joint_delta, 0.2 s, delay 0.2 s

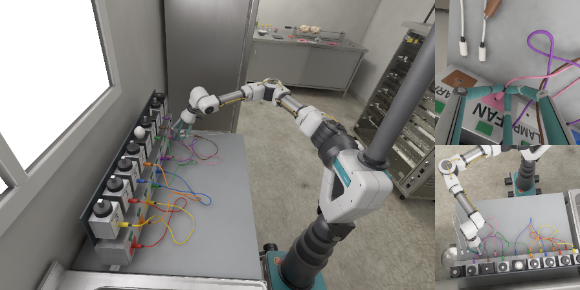R joints 109 66 -109 97 81 -60 -56, 717 -450 45, 42 1 -91, -1 100 1, 3, tips 0 -15 199, 2 0 199, -5 4 201. Torso joints 273. Base. Camera 533 521 781, -4 -79 -61, -100 -2 9

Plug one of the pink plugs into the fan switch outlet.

R494472502462512505489507t500511496i484492493m519488491
